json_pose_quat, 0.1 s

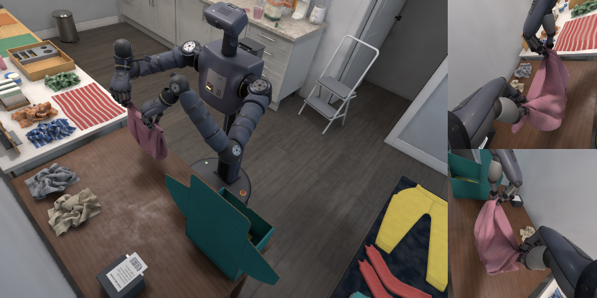R 506 -148 332, -3 3 -100, 75 66 0, 0, tips 14 40 125, 21 53 126, 4 53 126, -12 47 121, -28 49 110. L 502 28 333, -3 -4 -100, -78 63 0, 0, tips 14 -38 124, 22 -53 126, 1 -51 125, -13 -47 122, -27 -49 109. Base. Camera 958 757 1057, -56 -43 -71, -69 72 11
{"right": {"position": [0.506, -0.148, 0.332], "rotation": [0.021, -0.412, -0.911, -0.009], "gripper": 0.000, "thumb": [0.014, 0.040, 0.125], "index": [0.021, 0.053, 0.126], "middle": [0.004, 0.053, 0.126], "ring": [-0.012, 0.047, 0.121], "little": [-0.028, 0.049, 0.110]}, "left": {"position": [0.502, 0.028, 0.333], "rotation": [0.022, 0.432, -0.901, 0.012], "gripper": 0.000, "thumb": [0.014, -0.038, 0.124], "index": [0.022, -0.053, 0.126], "middle": [0.001, -0.051, 0.125], "ring": [-0.013, -0.047, 0.122], "little": [-0.027, -0.049, 0.109]}, "base": [0.000, 0.000, 0.000]}

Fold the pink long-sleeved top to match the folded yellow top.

{"right": {"position": [0.495, -0.148, 0.359], "rotation": [0.021, -0.424, -0.905, -0.009], "thumb": [0.021, 0.084, 0.099], "index": [0.019, 0.027, 0.113], "middle": [0.005, 0.039, 0.119]}, "left": {"position": [0.490, 0.028, 0.359], "rotation": [0.026, 0.444, -0.895, 0.011], "thumb": [0.021, -0.079, 0.100], "index": [0.018, -0.026, 0.113], "middle": [0.005, -0.039, 0.118]}}
